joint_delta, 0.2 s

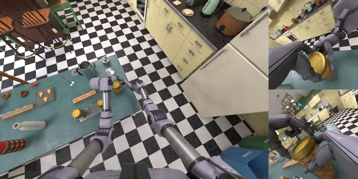R joints 33 -16 36 75 -49 -25, 556 144 127, -21 93 -29, 98 22 0, 84, tips 14 -4 125, 25 97 127, 5 93 125, -12 43 56, -28 40 51. L joints 16 -9 95 10 -80 -32, 550 155 175, 0 0 -100, -84 54 0, 79, tips 15 -1 125, 25 -94 126, 5 -94 125, -11 -40 64, -27 -38 58. Torso joints 661. Base. Camera 216 -2 888, 37 -1 -93, -3 -100 0

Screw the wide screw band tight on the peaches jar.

R499500501499499500485t505552495i499483502m499479498r500500500l500499501 L564556432665397288484t502451492i498527499m500525496r500500497l500500498 B500500500
